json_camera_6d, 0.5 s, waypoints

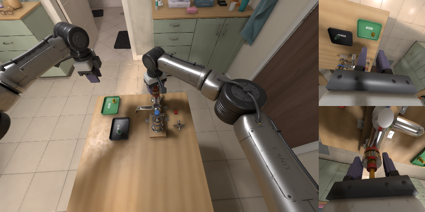R -19 -89 634, 0 56 83, -86 42 -28, 52. L -280 -127 545, 0 55 83, -7 -83 55, 26. Base. Camera 590, 0 -56 -83
{"right": {"position": [-0.019, -0.089, 0.634], "rotation": [0.507, 0.717, -0.478, -0.862, 0.422, -0.282], "gripper": 0.052}, "left": {"position": [-0.280, -0.127, 0.545], "rotation": [-0.997, 0.059, -0.039, -0.071, -0.830, 0.553], "gripper": 0.026}, "base": [0.000, 0.000, 0.000]}

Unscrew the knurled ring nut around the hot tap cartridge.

{"right": {"position": [-0.019, -0.089, 0.634], "rotation": [-0.109, 0.827, -0.552, -0.994, -0.091, 0.061], "gripper": 0.051}, "left": {"position": [-0.280, -0.127, 0.545], "rotation": [-0.997, 0.059, -0.039, -0.071, -0.830, 0.553], "gripper": 0.026}, "base": [0.000, 0.000, 0.000]}
